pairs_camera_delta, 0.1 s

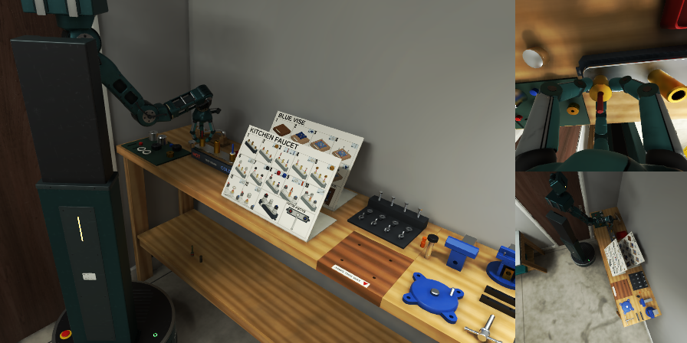R -258 -154 1804, -6 89 45, 21 45 -87, 30, tips 0 -24 151, 19 11 151, -21 12 152. Base. Camera 791, 5 -89 -45

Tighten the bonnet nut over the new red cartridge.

position x=-1 y=-1 z=+1 rotation rx=-1.4 ry=+25.4 rz=+12.7 grip=-15 thumb thumb_x=+0 thumb_y=+10 thumb_z=-4 index index_x=-12 index_y=-7 index_z=-6 middle middle_x=+14 middle_y=-8 middle_z=-7 | base forward=+0 left=+0 turn_left=+0.0
